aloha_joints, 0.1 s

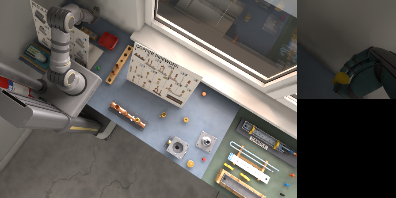R joints -11 38 6 110 123 14 -109, 516 207 96, -7 37 -93, 98 18 0, 22, tips 13 22 104, 18 56 105, 3 56 105. Torso joints 574. Base. Camera 38 -504 1176, 17 9 -98, 53 -85 2
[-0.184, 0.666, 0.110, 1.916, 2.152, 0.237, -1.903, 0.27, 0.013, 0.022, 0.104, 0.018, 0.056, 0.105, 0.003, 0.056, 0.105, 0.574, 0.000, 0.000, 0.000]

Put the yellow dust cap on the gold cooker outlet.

[-0.205, 0.419, 0.025, 2.109, 2.287, 0.160, -1.857, 0.08, 0.013, 0.027, 0.103, 0.017, 0.052, 0.104, 0.003, 0.055, 0.104, 0.574, 0.000, 0.000, 0.000]
